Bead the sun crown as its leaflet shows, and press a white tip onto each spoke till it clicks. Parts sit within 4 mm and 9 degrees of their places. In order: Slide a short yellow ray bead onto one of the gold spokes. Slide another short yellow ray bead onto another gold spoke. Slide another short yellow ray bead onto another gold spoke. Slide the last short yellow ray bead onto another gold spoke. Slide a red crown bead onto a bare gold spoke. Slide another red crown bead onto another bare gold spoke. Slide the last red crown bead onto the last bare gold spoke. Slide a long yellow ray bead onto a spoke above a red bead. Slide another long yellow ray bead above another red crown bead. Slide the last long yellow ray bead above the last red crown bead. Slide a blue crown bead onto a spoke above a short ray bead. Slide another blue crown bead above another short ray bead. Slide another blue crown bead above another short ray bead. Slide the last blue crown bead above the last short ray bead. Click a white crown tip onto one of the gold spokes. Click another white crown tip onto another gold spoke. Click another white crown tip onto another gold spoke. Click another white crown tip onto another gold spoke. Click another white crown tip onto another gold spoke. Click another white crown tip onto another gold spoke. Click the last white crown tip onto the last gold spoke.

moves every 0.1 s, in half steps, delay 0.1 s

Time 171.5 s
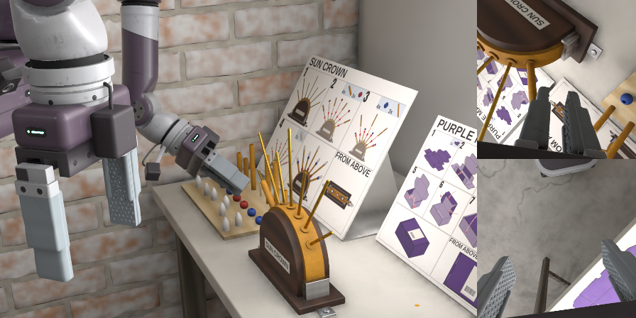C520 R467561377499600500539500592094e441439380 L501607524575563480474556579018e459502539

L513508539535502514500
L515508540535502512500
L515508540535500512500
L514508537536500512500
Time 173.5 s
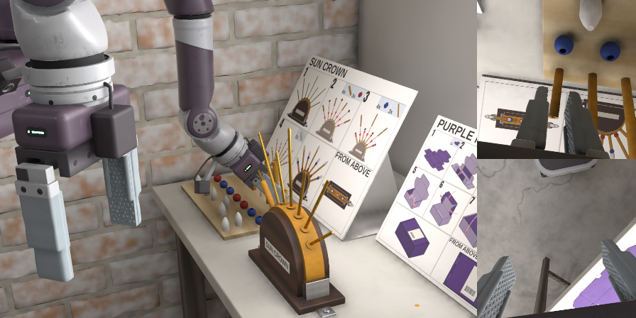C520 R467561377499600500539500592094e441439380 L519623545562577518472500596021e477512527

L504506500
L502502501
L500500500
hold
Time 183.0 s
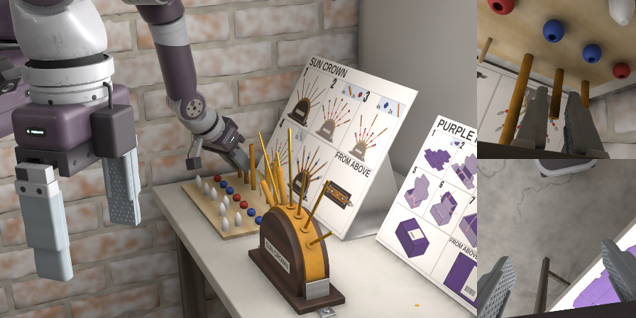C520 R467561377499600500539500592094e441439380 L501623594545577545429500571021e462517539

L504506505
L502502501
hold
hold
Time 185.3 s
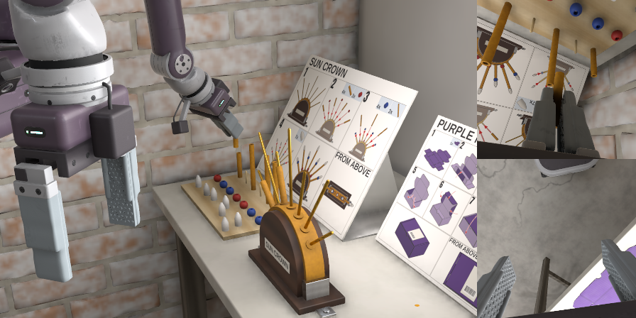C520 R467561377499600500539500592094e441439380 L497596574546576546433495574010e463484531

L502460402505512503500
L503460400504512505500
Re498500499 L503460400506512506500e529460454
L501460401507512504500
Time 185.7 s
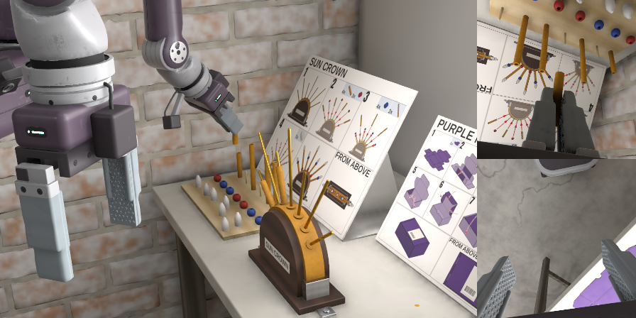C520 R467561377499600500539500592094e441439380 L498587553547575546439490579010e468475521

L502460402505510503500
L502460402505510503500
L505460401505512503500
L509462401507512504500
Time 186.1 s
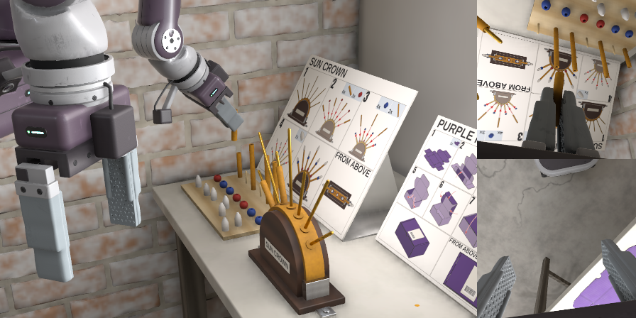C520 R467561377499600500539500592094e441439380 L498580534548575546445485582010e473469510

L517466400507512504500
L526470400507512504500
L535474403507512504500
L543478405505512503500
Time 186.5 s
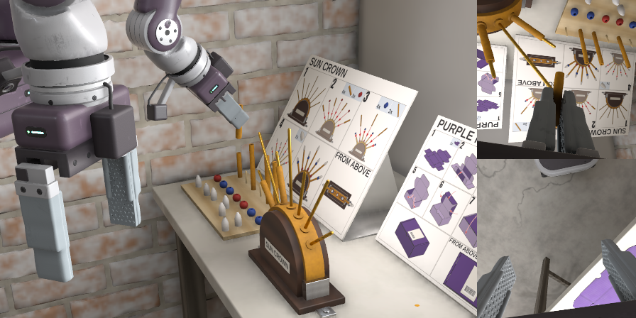C520 R467561377499600500539500592094e441439380 L502572510550574545453479586010e482461483

L549484408504512505500
L554488411506510506500
L560490412505510503500
L561494415505512503500
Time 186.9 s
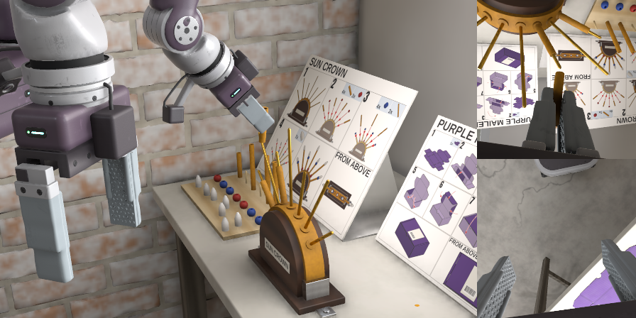C520 R467561377499600500539500592094e441439380 L513569490551573545461473588010e484458461

L556504423505512503500
L548514435503510504500
L529522463501506503500
L510524489
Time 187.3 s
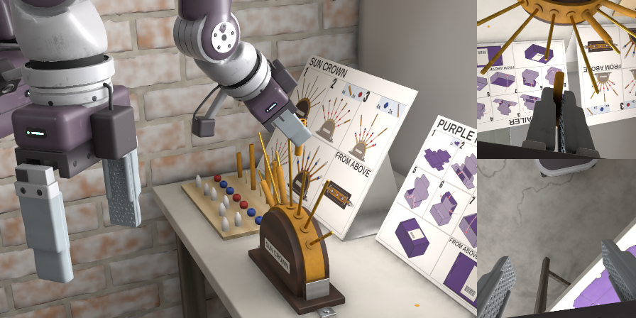C520 R467561377499600500539500592094e441439380 L525571475552573544468469590010e487461451

L499514502
hold
hold
hold
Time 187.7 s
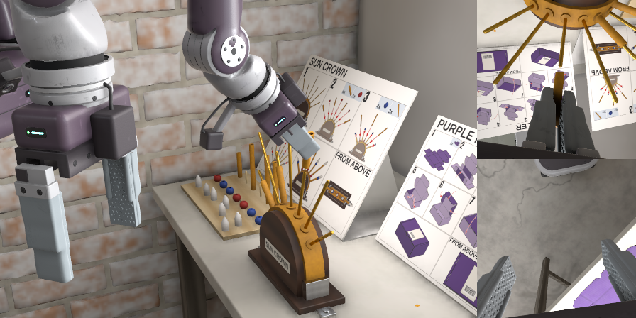C520 R467561377499600500539500592094e441439380 L525574474552573544468469590010e488463451

hold
hold
L497506501
L496512503498500499500
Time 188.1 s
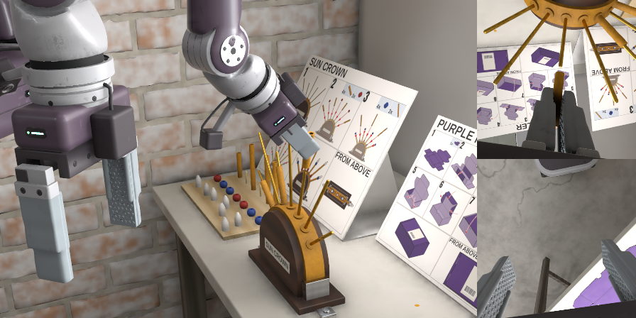C520 R467561377499600500539500592094e441439380 L525574474552573543468469590010e488464451

L497512505
L497514505
L495518504
L494522506
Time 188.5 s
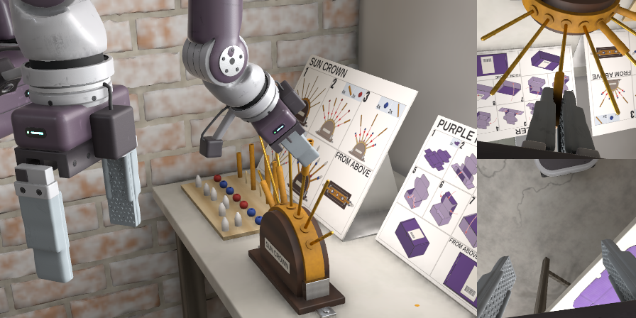C520 R467561377499600500539500592094e441439380 L525578475553573543468470590010e490467452

L493532510
L493542512
L493548514
L493548514
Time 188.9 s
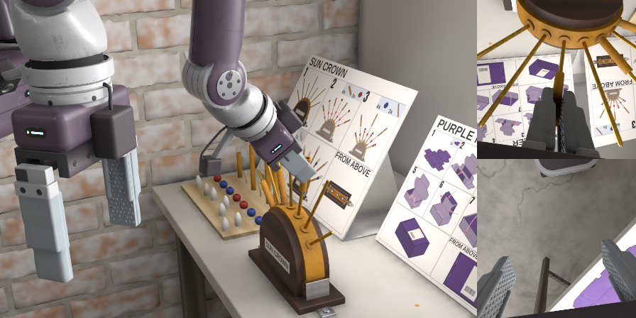C520 R467561377499600500539500592094e441439380 L524587478553573543468470590010e494476453

L493544512
L493536510
L494524506
L496514503500500500508
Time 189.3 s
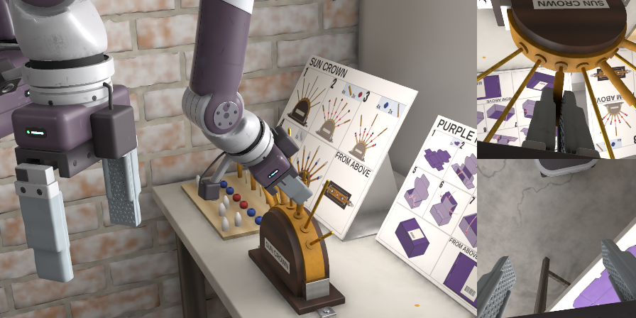C520 R467561377499600500539500592094e441439380 L523595481553573543468470590010e496485454

hold
hold
L497498501
hold
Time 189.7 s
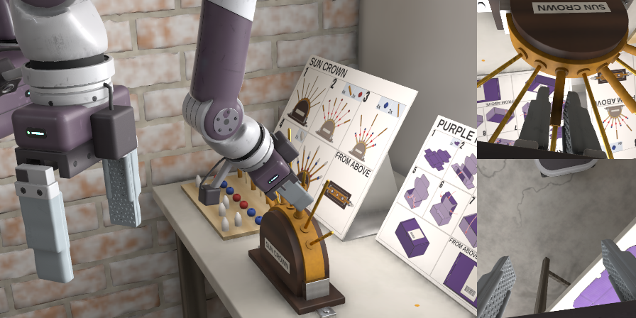C520 R467561377499600500539500592094e441439380 L523596481553573543468470590018e496486454

hold
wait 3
L496498500
hold
hold
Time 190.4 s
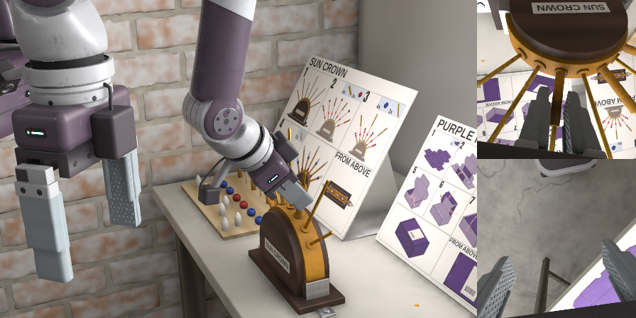C520 R467561377499600500539500592094e441439380 L523596481553573543468470590018e496486454

hold
L487494495
L473488488
L453480477
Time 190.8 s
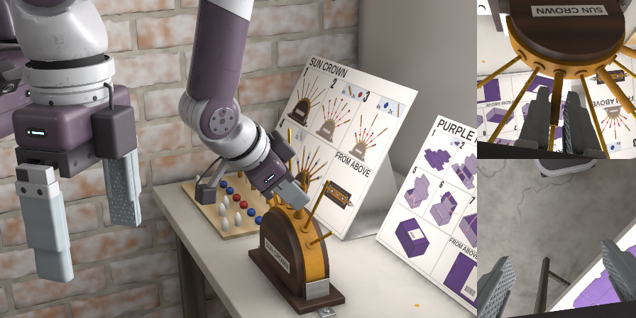C520 R467561377499600500539500592094e441439380 L521595480553573543468470590018e496485454

L439476479
L439488517498494499500
L449502561496486495500
L461512590494482494500
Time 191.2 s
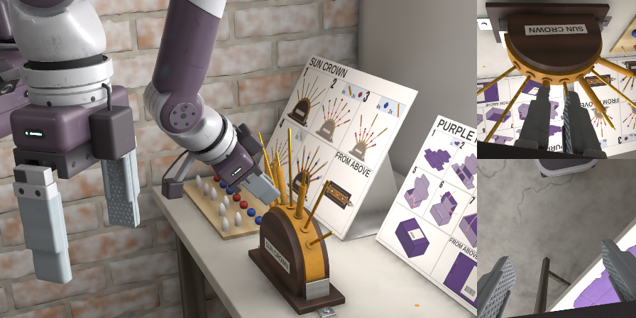C520 R467561377499600500539500592094e441439380 L508593483552573544463472589018e493484453

L467516600494482494503
L468516603494482494500
L466514602494482494500
L467514600494482494500
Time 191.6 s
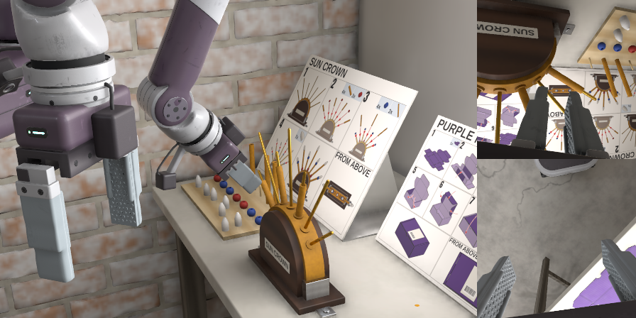C520 R467561377499600500539500592094e441439380 L502597506548574547451478584021e493489481

L472516600494482494500
L475516602496482495500
L479516604496482495500
L481514603495482493500
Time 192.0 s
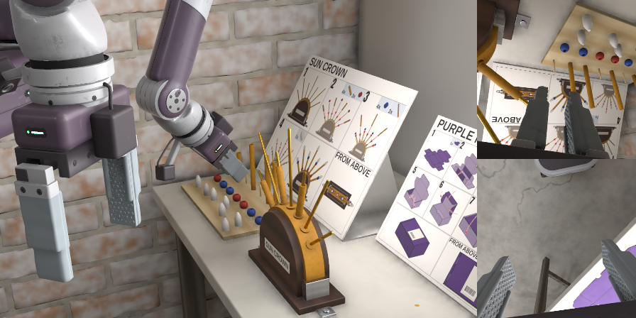C520 R467561377499600500539500592094e441439380 L497601529544574550440483578021e483491508

L483514604494480494500
L486514603496480495500
L489514603496482495500
L490514604494482494500
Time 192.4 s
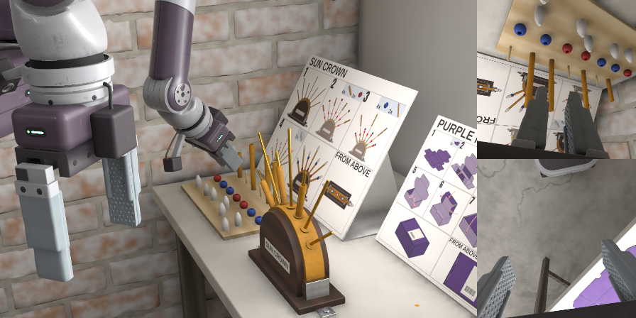C520 R467561377499600500539500592094e441439380 L495604552541575553429489570021e473493523

L492514604494482494500
L490514604496482495500
L491514602496482495500
L493514603494482494500
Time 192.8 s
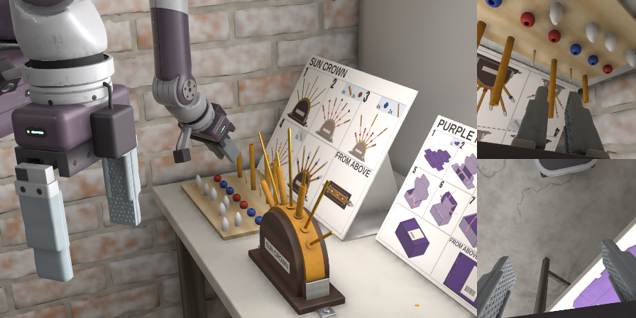C520 R467561377499600500539500592094e441439380 L493608575537575555420495560021e466497532

L494516601493482496500
L500524590495484497500
L505530575497488496500
L508528549
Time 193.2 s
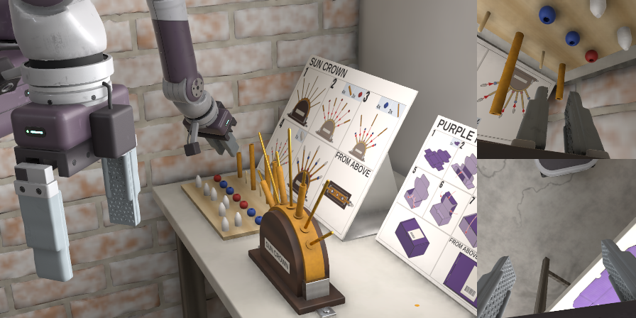C520 R467561377499600500539500592094e441439380 L493614596532577555414500551021e463507538

L510520523500498500500
L508508506
L503500499
hold
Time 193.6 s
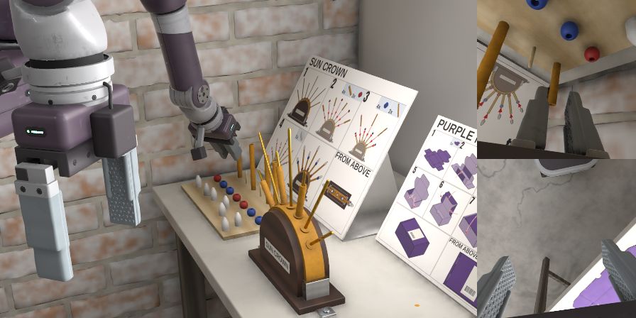C520 R467561377499600500539500592094e441439379 L495617599532577556413500550021e463511538

hold
hold
hold
L502498496
hold
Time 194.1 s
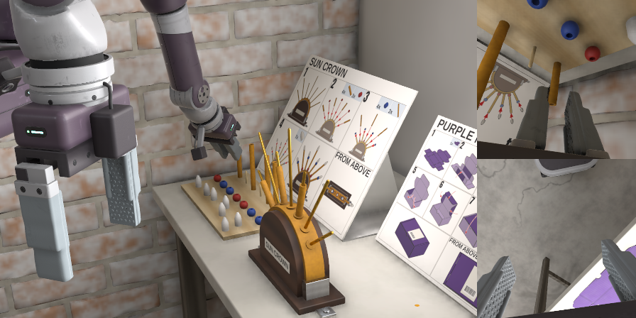C520 R467561377499600500539500592094e441439380 L495617599532577556413500550021e463511538

hold
hold
L504508505
L508518511501500498500
L509524516
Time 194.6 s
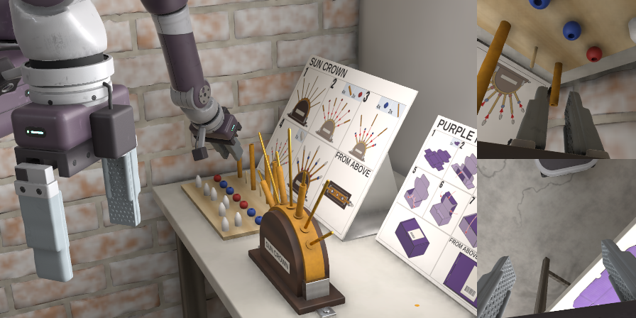C520 R467561377499600500539500592094e441439380 L496618600532577556413500550021e464515538

L509524516
L507518513
L504512509
L502506505
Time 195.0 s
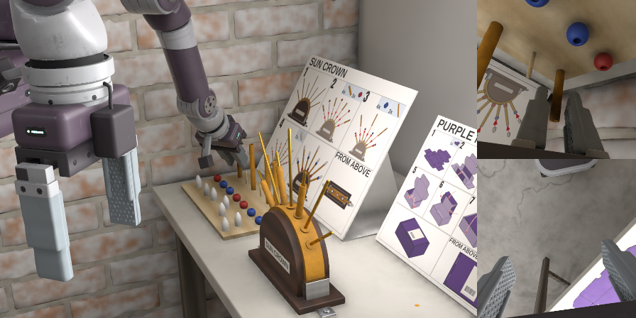C520 R467561377499600500539500592094e441439379 L498623604532576556413500550021e464521538

L501502503
hold
hold
L498498499500500500487
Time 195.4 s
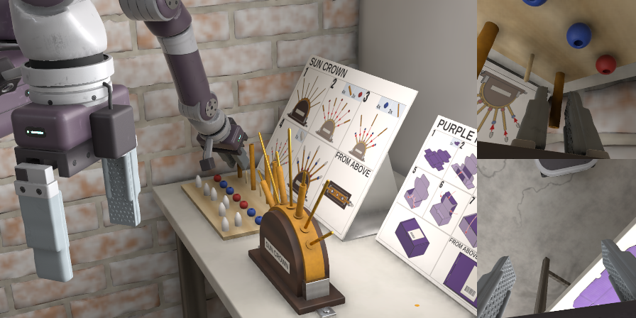C520 R467561377499600500539500592094e441439380 L498624604532576556413500550021e464523538

hold
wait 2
L499498497500500500497
hold
hold
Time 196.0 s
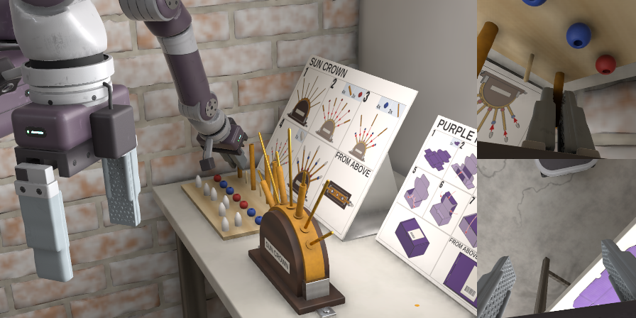C520 R467561377499600500539500592094e441439380 L498624604532576556413500550010e464523538

hold
L498484499
L498470499
L498456499
L499446497
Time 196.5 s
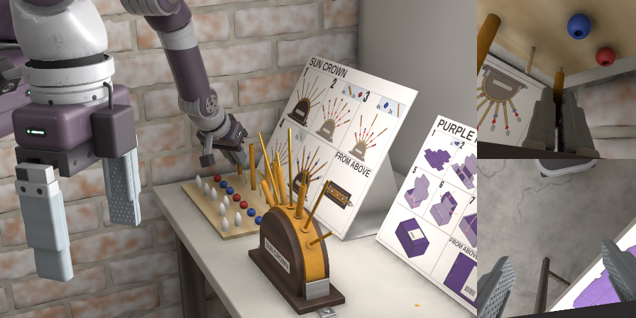C520 R467561377499600500539500592094e441439380 L498621604532576556413500550010e464517539

L497436494
L491432482502500501500
L484438453504502502500
L479448423506506506500
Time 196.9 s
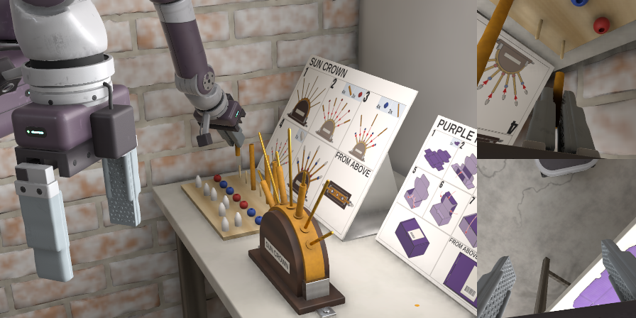C520 R467561377499600500539500592094e441439379 L497607601532576557413499550010e464501538

L483464405509508509500
L488482399511510510500
L490492395512512511500
L493492394514514512500
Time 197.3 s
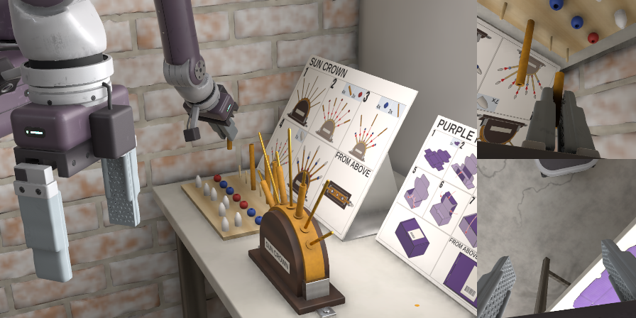C520 R467561377499600500539500592094e441439380 L493601581531574560417490555010e467492530

L493492394514514512500
L493492394514512512500
L495492393514512512500
L501492392514512512500
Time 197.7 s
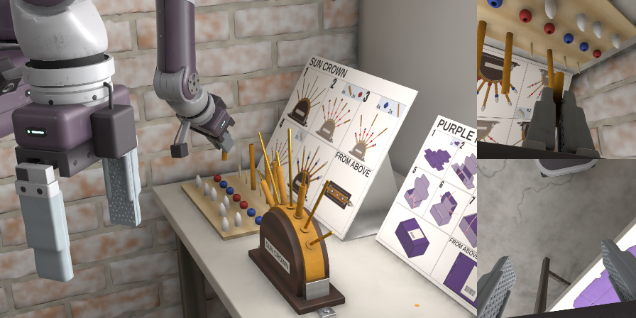C520 R467561377499600500539500592094e441439380 L492600558531570564424478561010e476491519

L507492393514514512500
L512490396514514512500
L517490396514512512500
L522490399516512513500
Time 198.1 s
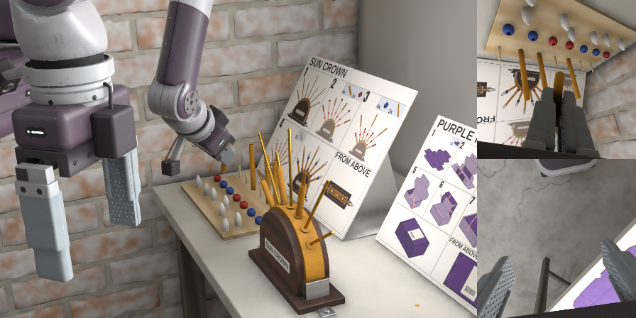C520 R467561377499600500539500592094e441439380 L494598535531566568433465565010e489493498

L528492400516514513500
L533492400514514512500
L534490402512512511500
L534490402514512512500
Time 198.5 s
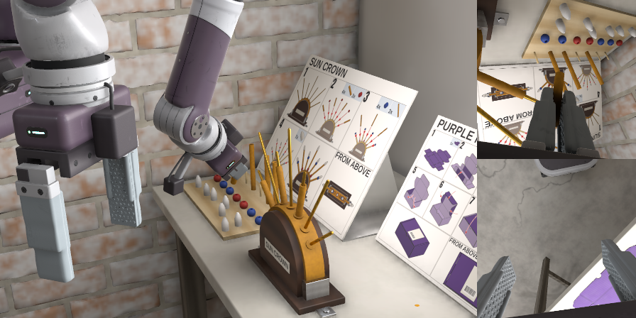C520 R467561377499600500539500592094e441439380 L500596513532562572443452566010e497494467

L536490402514512512500
L537492400514512512500
L535492399512512511500
L535492399512512511500
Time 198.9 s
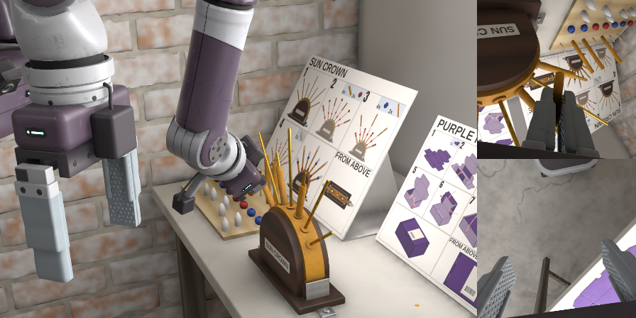C520 R467561377499600500539500592094e441439380 L508595491533557575453441565010e494494441

L536492402512512511500
L536494402511512513500
L536492402513512514500
L537492400514514512500
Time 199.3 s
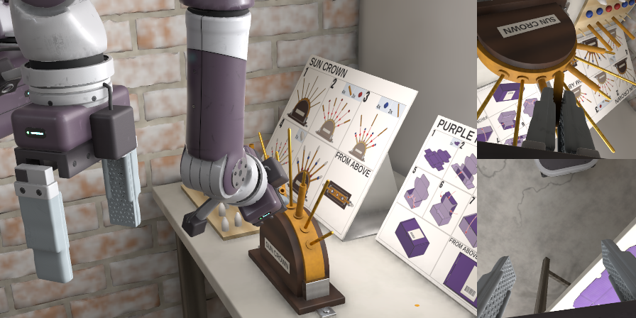C520 R467561377499600500539500592094e441439380 L515593469536552577464431563010e489495426

L539494401512514511500
L544494408512512511500
L558500438511510510500
L567506472507508508500
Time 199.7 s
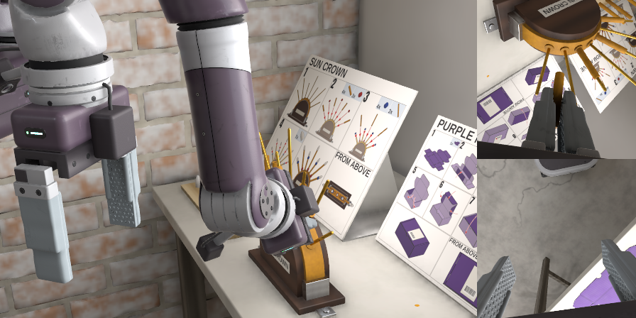C520 R467561377499600500539500592094e441439380 L524592448538548579476422558010e487501418

L556508498
L536506512
L517502511
hold
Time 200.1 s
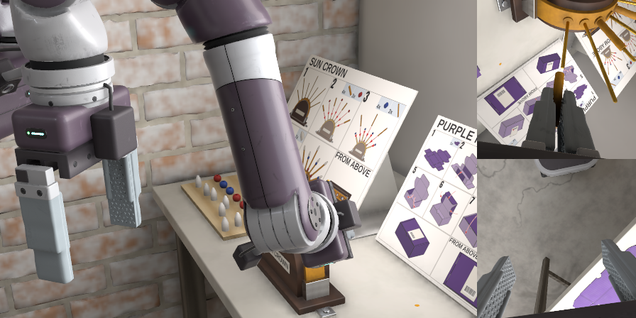C520 R467561377499600500539500592094e441439380 L534593448539547579480420557010e490504420

hold
hold
hold
hold
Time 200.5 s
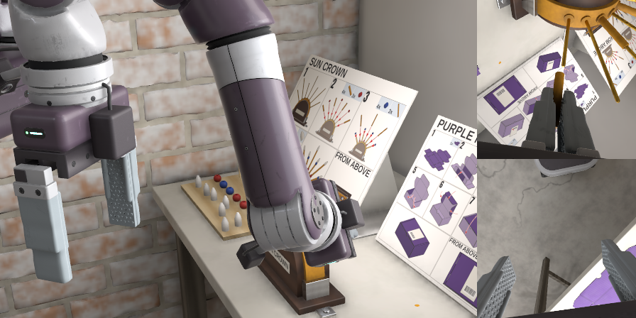C520 R467561377499600500539500592094e441439380 L535593448539547579480420557010e490504420

L498498504
hold
L498498504
hold
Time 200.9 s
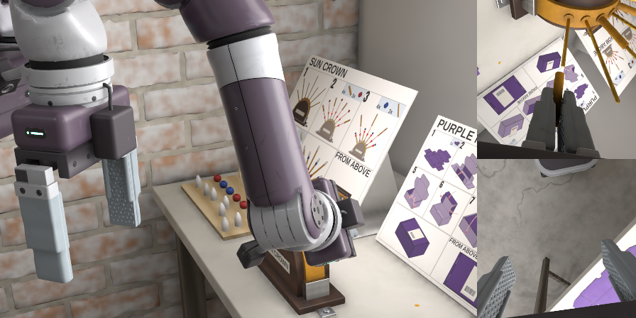C520 R467561377499600500539500592094e441439380 L535593448539547579480420557010e490504421

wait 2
L496502507
L493504512
L492506516
L493508514
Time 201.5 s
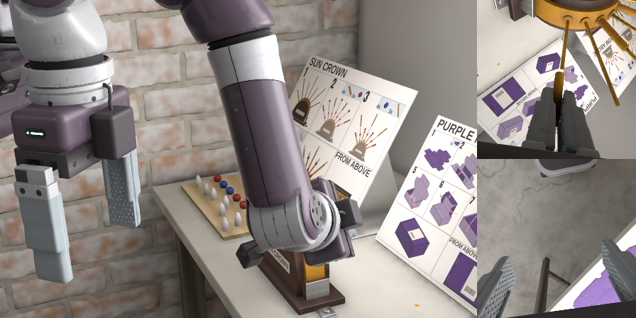C520 R467561377499600500539500592094e441439380 L534594450539547579480420557010e491505421

L493512517
L491516520
L488520527
L484526535
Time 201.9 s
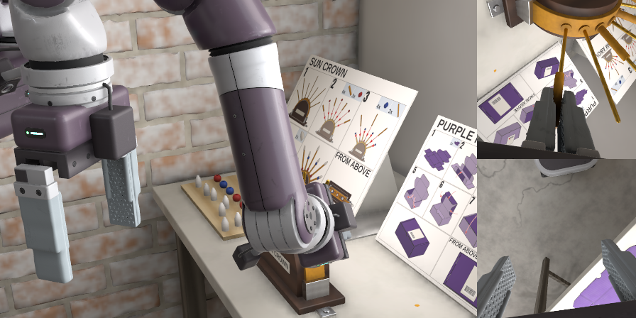C520 R467561377499600500539500592094e441439380 L533597454539547579480420557010e491507423

L483530541
L483530541
L483528536
L486524531
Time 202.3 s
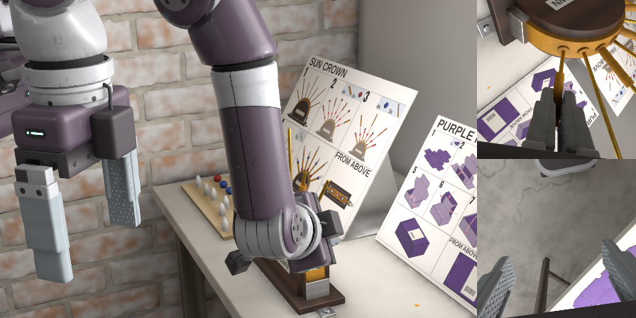C520 R467561377499600500539500592094e441439380 L530604462539547579480420557010e493512427

L491516520
L493510512500500500508
hold
hold
